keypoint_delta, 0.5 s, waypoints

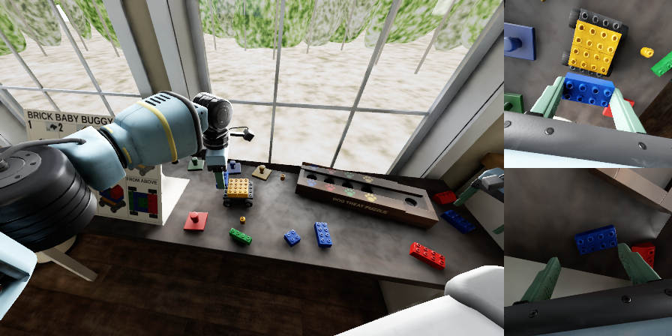R 616 430 285, 0 100 -1, -31 1 95, 81. L -90 393 396, 0 100 0, 4 0 -100, 62. Base. Camera 1292, 0 67 74, 100 0 0

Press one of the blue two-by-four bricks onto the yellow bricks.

R500500500 L505503501498500509504499490 B500500500
